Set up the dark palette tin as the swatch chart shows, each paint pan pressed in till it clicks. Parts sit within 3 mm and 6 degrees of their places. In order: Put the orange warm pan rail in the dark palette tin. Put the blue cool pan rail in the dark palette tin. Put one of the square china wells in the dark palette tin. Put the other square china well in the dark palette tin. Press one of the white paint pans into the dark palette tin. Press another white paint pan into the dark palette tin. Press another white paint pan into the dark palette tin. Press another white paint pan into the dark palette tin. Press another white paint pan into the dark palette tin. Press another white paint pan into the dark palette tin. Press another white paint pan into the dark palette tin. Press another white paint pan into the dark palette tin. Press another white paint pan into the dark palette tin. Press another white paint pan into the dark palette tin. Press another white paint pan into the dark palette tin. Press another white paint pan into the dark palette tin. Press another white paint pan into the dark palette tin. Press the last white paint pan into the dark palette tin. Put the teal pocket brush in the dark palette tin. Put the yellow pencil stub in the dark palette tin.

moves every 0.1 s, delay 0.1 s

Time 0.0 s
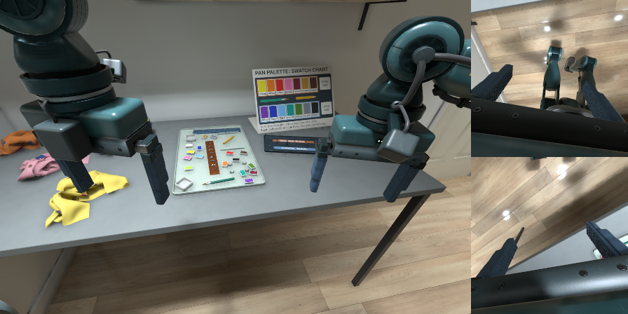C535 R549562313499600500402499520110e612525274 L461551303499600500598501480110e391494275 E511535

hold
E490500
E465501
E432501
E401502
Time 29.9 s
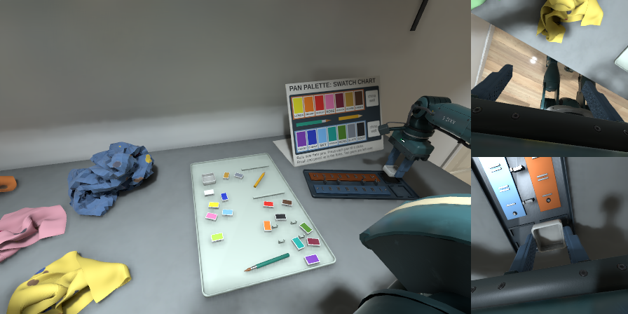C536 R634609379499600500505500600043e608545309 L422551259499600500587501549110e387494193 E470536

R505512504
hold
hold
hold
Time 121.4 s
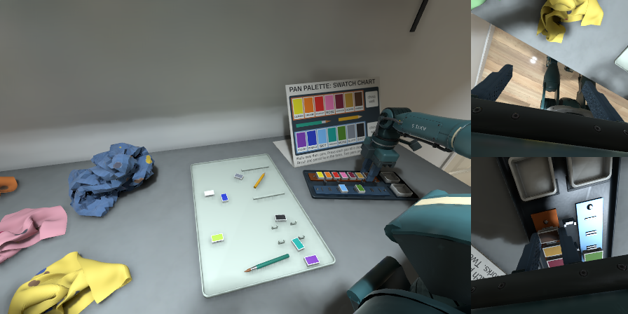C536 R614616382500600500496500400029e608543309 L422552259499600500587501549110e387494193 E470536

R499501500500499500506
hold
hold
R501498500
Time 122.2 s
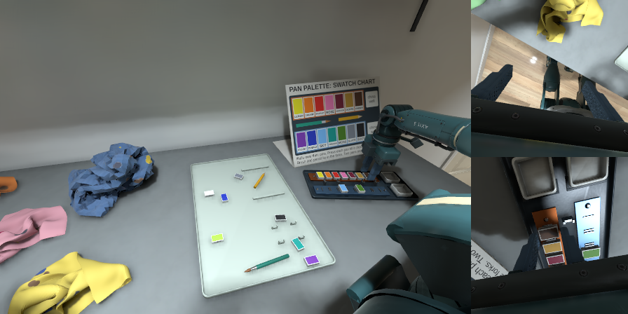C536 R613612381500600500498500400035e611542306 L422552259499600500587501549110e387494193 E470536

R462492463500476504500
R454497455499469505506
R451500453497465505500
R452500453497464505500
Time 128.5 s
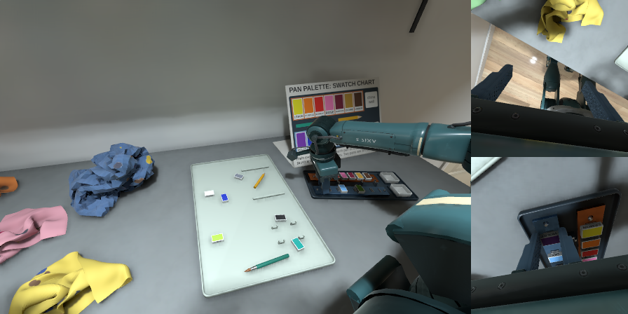C535 R572616368527596499504499600029e605543314 L422552259499600500587501549110e387494193 E470536

R500514500
R500502501499500501500
hold
hold
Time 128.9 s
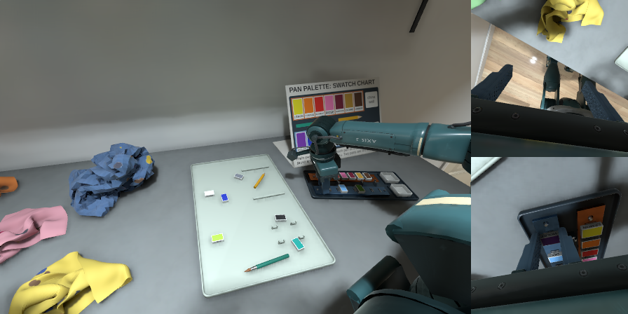C536 R572615368526596499505500600029e605543313 L422552259499600500587501549110e387494193 E470536

R500502500
hold
hold
R500501500500500500500
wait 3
R500500500
hold
hold
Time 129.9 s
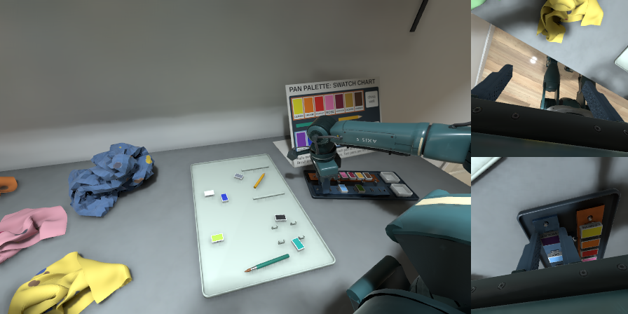C536 R572615368526596499505500600029e605543313 L422552259499600500587501549110e387494193 E470536

hold
R500500500500500500510
R500500500500500500506
hold
R500494500
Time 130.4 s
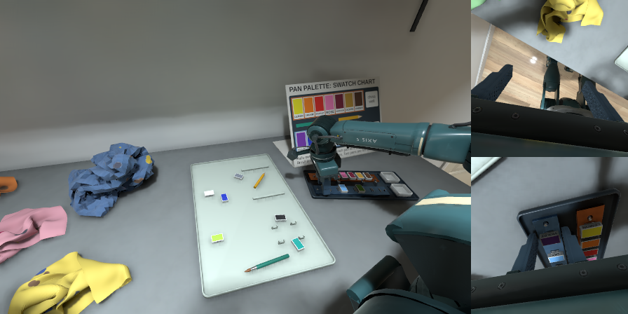C536 R572615368526596499505500600035e605543313 L422552259499600500587501549110e387494193 E470536

R498486499499499501500
R486485498500498502500
R470488496500497502500
R454493495500496503500
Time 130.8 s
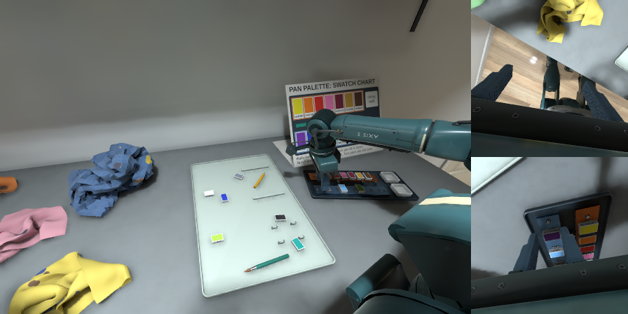C535 R566610367524597500502500600035e604543314 L422552259499600500587501549110e387494193 E470536

R443497494500494505506
R438501493500493506500
R438501493499493506500
R438501493499492507500e469499523
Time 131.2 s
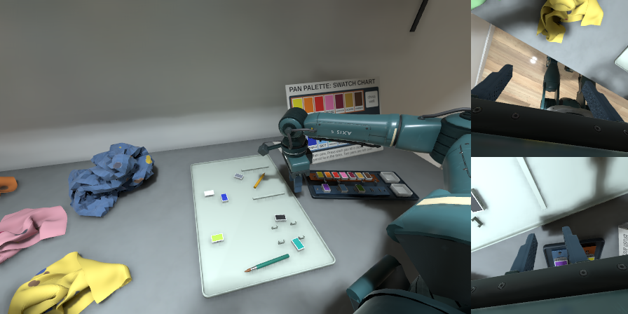C536 R541609364517599501492500600041e594543323 L422552259499600500587501549110e387494193 E470536

R438500493499492507500
R438500493499492507500
R438500493499493507500
R439500493499493506500
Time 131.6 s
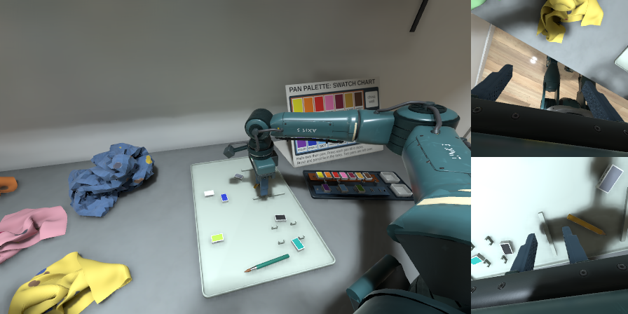C536 R514610362507600501481500598041e579544332 L422552259499600500587501549110e387494193 E470536

R443500493499493506500
R455502494499495504500
R469504496499497503500
R484503499e488499503
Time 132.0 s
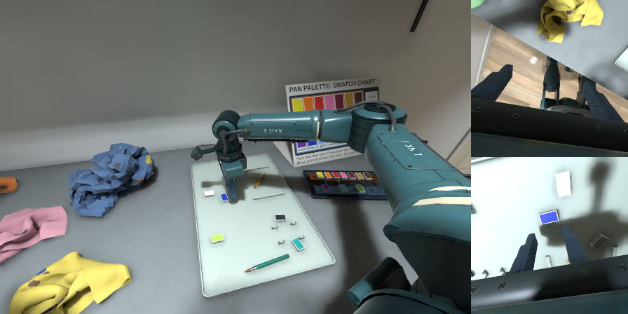C536 R494610359501600500474501596041e565546337 L422552259499600500587501549110e387494193 E470536

R494501500
hold
hold
R500509500
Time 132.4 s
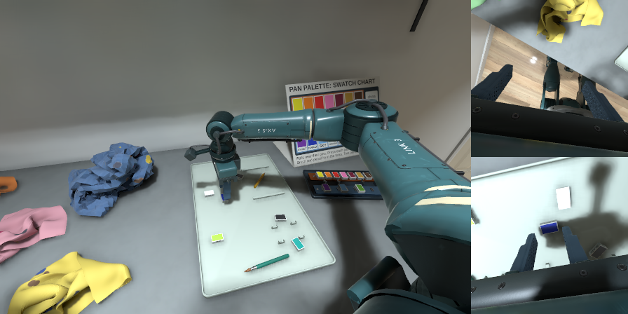C536 R492610359500600500473500596041e564545337 L422552259499600500587501549110e387494193 E470536

R498517499
R498518499500499500500
R499514500
R500508500
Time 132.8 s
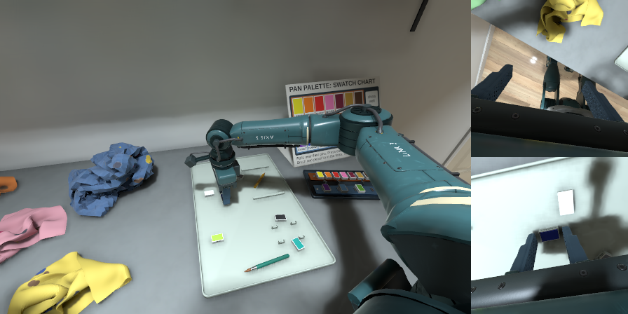C536 R492617359500600500472500596041e563548337 L422552259499600500587501549110e387494193 E470536

hold
hold
R500500500500500500478
hold
hold
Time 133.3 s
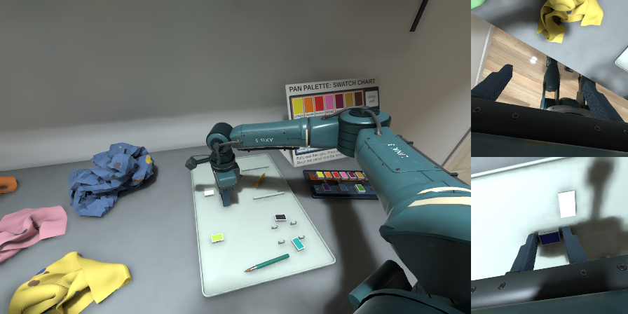C536 R492618359500600500472500596031e563548337 L422552259499600500587501549110e387494193 E470536

hold
hold
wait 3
R500491500
R502483500
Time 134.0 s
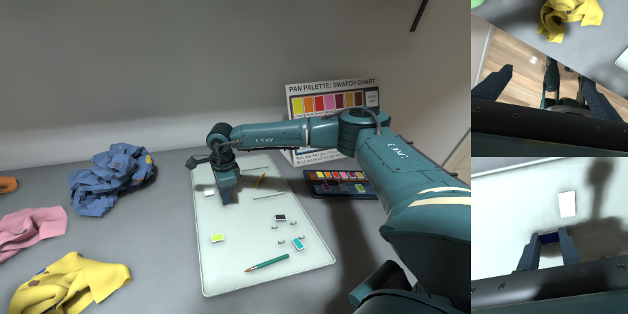C536 R492618359500600500472500596029e563548337 L422552259499600500587501549110e387494193 E470536

R512477501500501500500
R525477502500503500500
R542485505500504500500
R556495506500505500500
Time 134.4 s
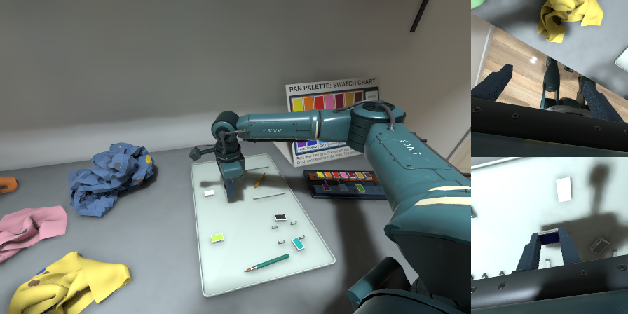C536 R499608360500600500475500597029e573544335 L422552259499600500587501549110e387494193 E470536

R562499506500506500500
R562500506500507500500
R562500506499507499500
R562500506499506499500
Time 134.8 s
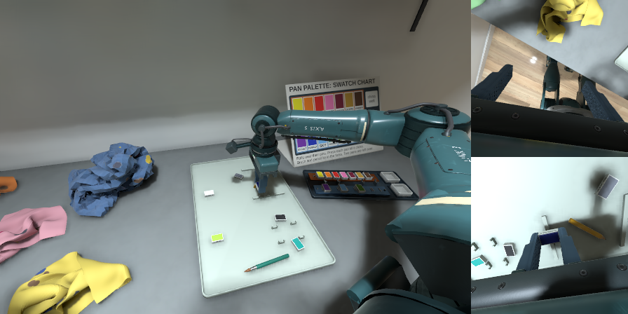C536 R526608362499600500484499599029e593543324 L422552259499600500587501549110e387494193 E470536

R562500506500506500500
R562501506500507500500
R562501507500507500500
R562500507500507499500
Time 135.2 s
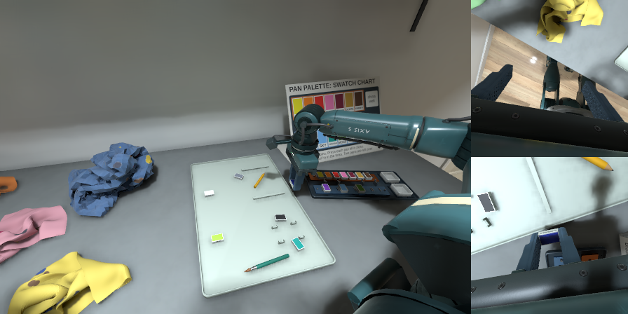C536 R552608365499600500494500600029e607543310 L422552259499600500587501549110e387494193 E470536

R561501506500506499500
R556505505500505500500
R540512504500504500500
R522516502500503499500
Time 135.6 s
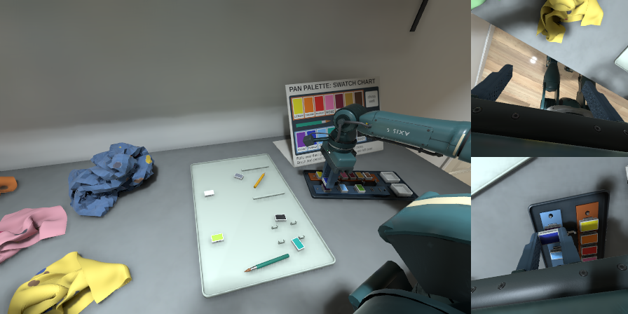C536 R577609367499600500502500600029e614542301 L422552259499600500587501549110e387494193 E470536

R508511501
R502504501
hold
hold
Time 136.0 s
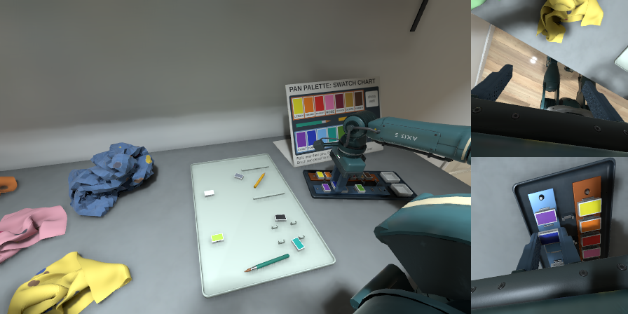C536 R581613367500600500504500600029e614542301 L422552259499600500587501549110e387494193 E470536

hold
R500502500
R500504500
R500506500
R499505501
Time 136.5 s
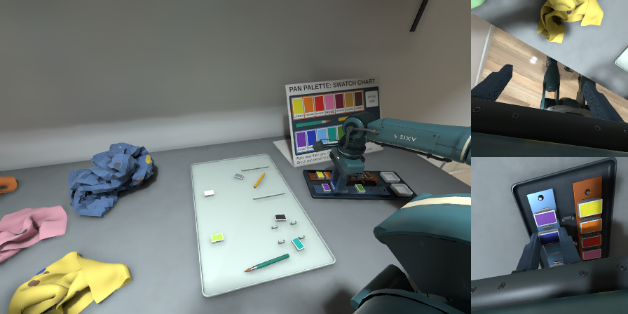C536 R581615367500600500504500600029e614542302 L422552259499600500587501549110e387494193 E470536

R499505501
R500505500
R500505500
R500506500
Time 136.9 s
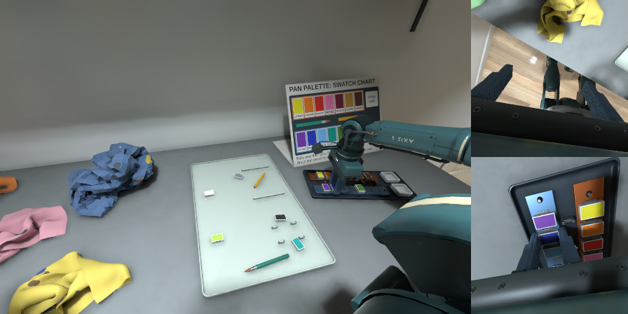C535 R581616368500600500504500600029e613542302 L422552259499600500587501549110e387494193 E470536

R500509499
R501511499
R500501501
R500500500
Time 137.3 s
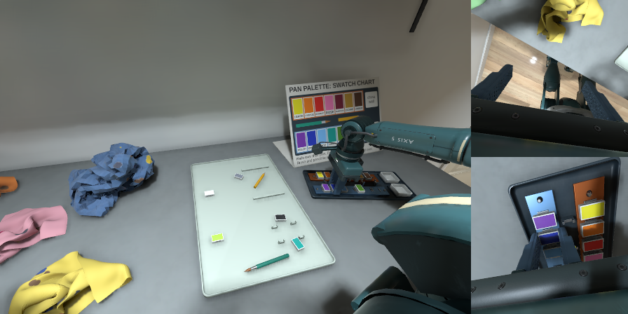C535 R581616368500600500504500600029e613542303 L422552259499600500587501549110e387494193 E470536

hold
hold
hold
hold
R500500500500501500510
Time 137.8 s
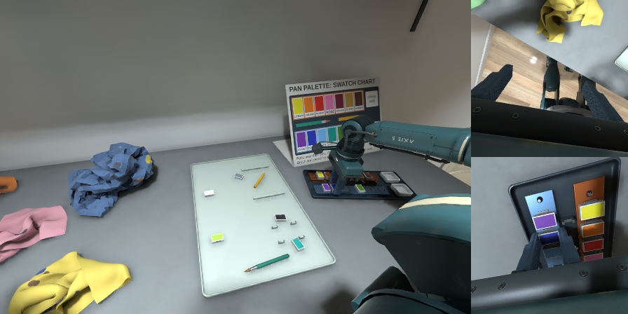C536 R581616368500600500504500600029e613542302 L422552259499600500587501549110e387494193 E470536

R500500500500501500506
hold
hold
R500498500
R500490500
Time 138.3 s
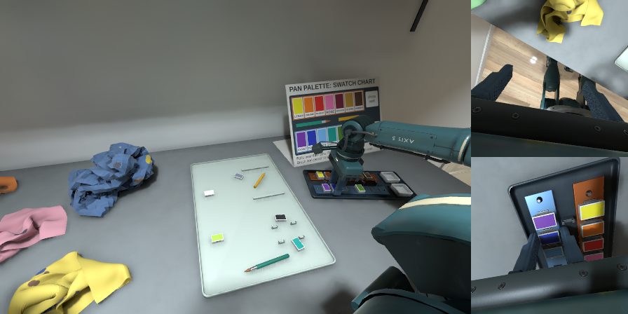C536 R581616368500600500505500600035e613542302 L422552259499600500587501549110e387494193 E470536

R497484497500499500500
R489483487500497501500
R479487476500495502500
R469493465500492504500
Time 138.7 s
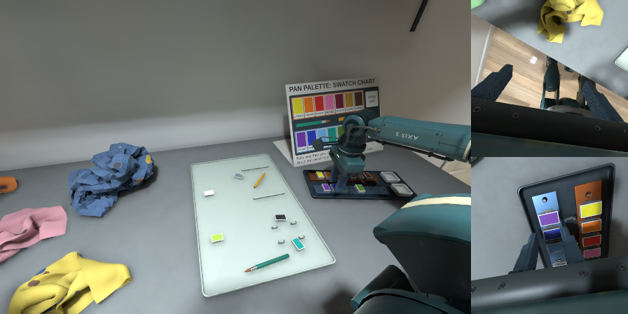C536 R577610364499600500502500600035e615541299 L422552259499600500587501549110e387494193 E470536

R462498458499489505506
R459500454499488505500
R459500454499487505500
R460500454498487506500
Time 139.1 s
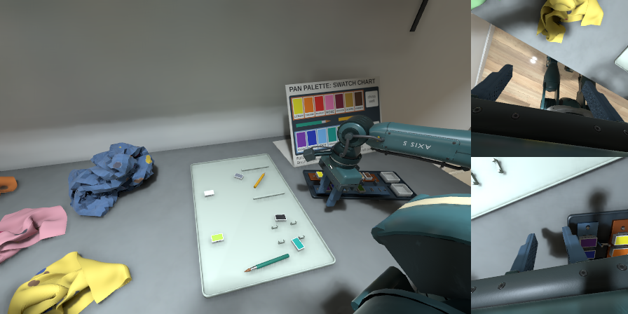C536 R561609346493600499486500599041e618540294 L422552259499600500587501549110e387494193 E470536

R460500455498487506500
R461500456498488505500
R464500460498489504500
R473502469498492503500
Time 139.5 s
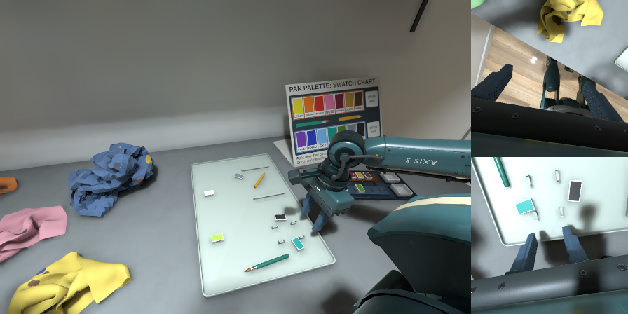C536 R544609327486599496468500595041e617540296 L422552259499600500587501549110e387494193 E470536

R483503480499496503500
R492502491
hold
hold
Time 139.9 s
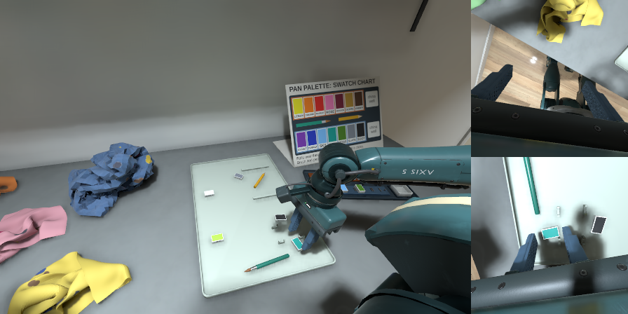C536 R538610320484598494463499593041e616541297 L422552259499600500587501549110e387494193 E470536

R502509500
R503517501
R502518501500499500500
R501514501
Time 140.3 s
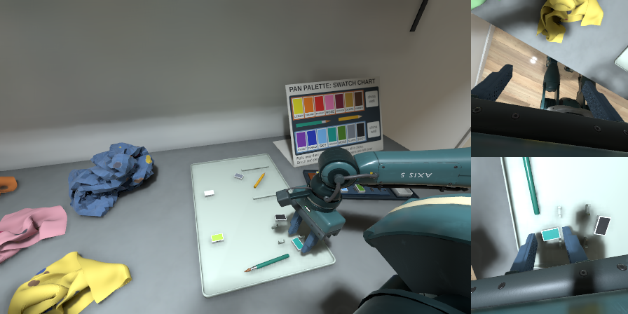C536 R539614320483598493463500593041e616541298 L422552259499600500587501549110e387494193 E470536

R500508500
hold
hold
R500500500500500500478
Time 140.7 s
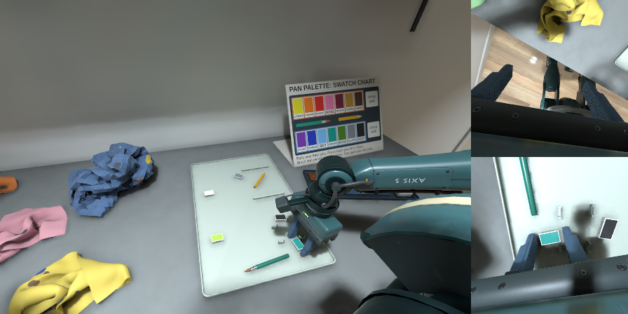C536 R539617320484598493462500592041e615541299 L422552259499600500587501549110e387494193 E470536

hold
hold
hold
hold
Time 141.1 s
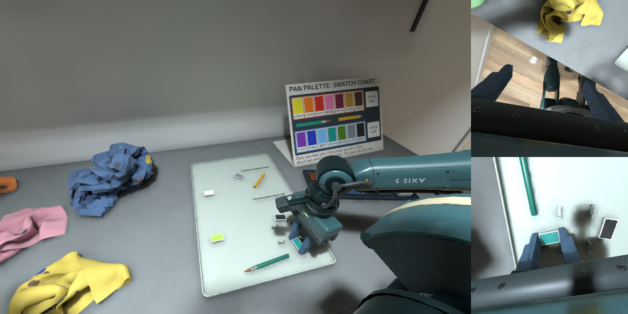C536 R539617320483598493462500592029e615541299 L422552259499600500587501549110e387494193 E470536

hold
R500492500
R502483501
R508478507500502500500e506499488
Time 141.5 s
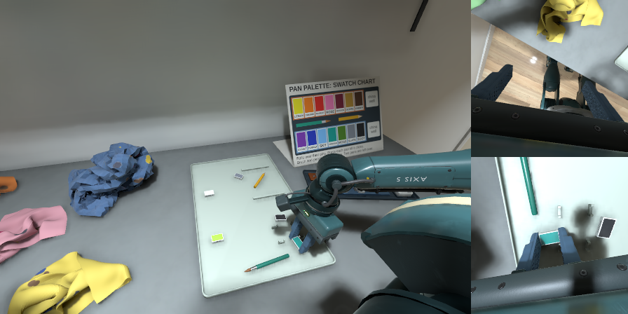C536 R539614320483598494462500592029e616541297 L422552259499600500587501549110e387494193 E470536

R517478515500504500500e509499484
R530485526500506500500e510498479
R540494535500508500500e508497480
R545500539499510499500
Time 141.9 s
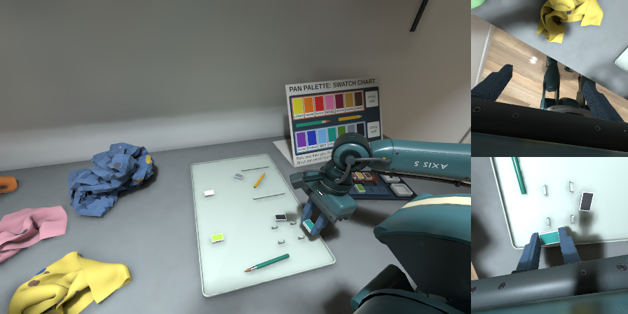C535 R551607331483598495470500595029e620540289 L422552259499600500587501549110e387494193 E470536

R546500540500511499500
R546500539500511500500
R546501539500511500500
R545501540501511499500
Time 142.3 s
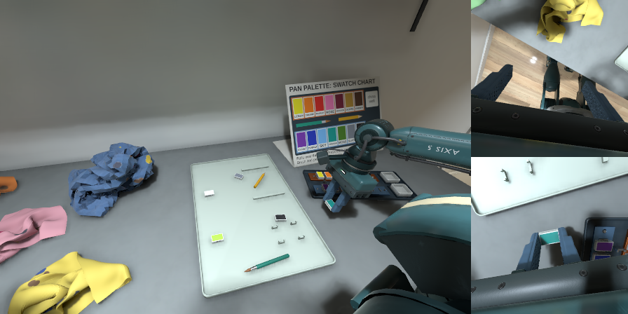C535 R571607347482598497486501599029e620539287 L422552259499600500587501549110e387494193 E470536

R545501539501511499500
R544502538501510499500
R540504535500508499500
R528510525500506499500
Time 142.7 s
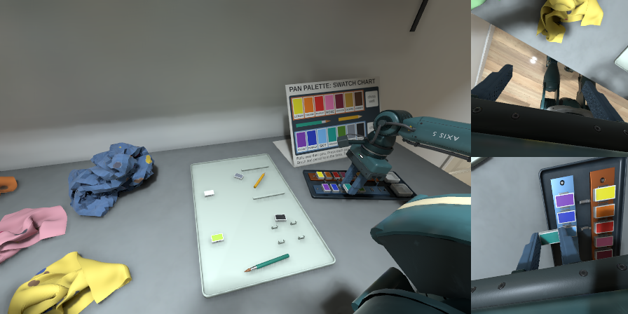C536 R590608363482598499500501600029e618539292 L422552259499600500587501549110e387494193 E470536

R516515514501504499500
R506511506501502500500
R502504502
hold
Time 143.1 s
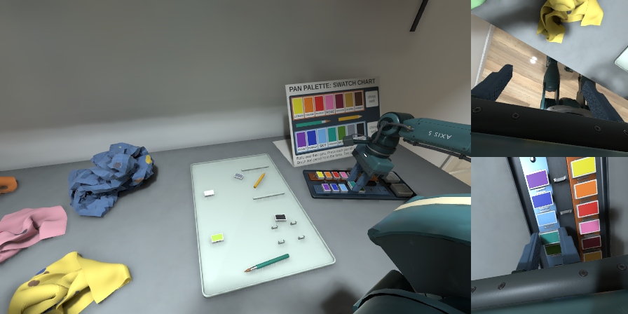C536 R594612367482598501504500600029e617540295 L422552259499600500587501549110e387494193 E470536

hold
hold
R499502500
R499504500
R499505500
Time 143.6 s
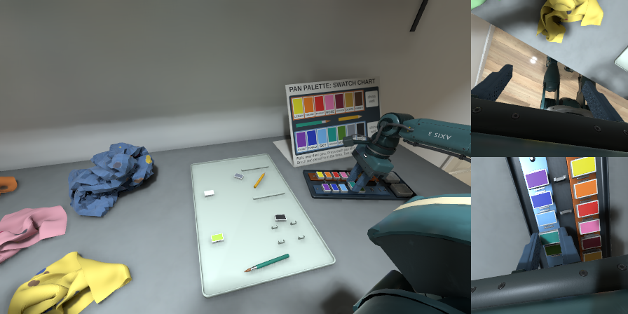C536 R594613367482598501504500600029e617540295 L422552259499600500587501549110e387494193 E470536

R500505500
R500505500
R500505500
R500505500
